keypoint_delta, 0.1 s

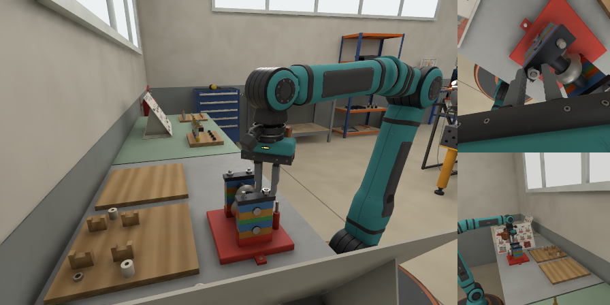R 84 265 489, 0 100 0, -92 0 39, 25. Base. Camera 1282, 0 34 94, 100 1 0

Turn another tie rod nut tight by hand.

R499501500504500525498500477 B500500500
